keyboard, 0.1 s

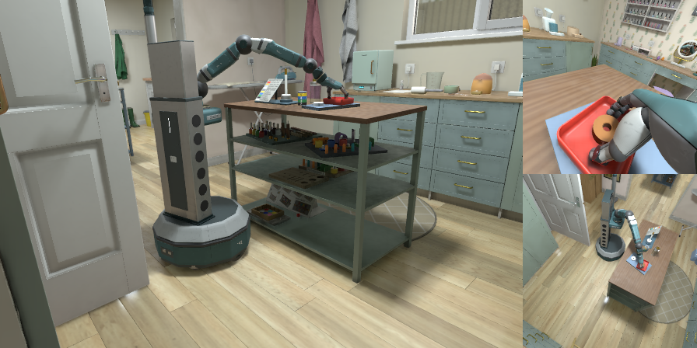R 405 191 1876, 25 90 36, 83 -1 -56, 69, tips 15 6 125, 22 87 126, 4 92 125. Base. Camera 1050, -1 30 95, 100 4 0

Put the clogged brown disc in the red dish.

> r4
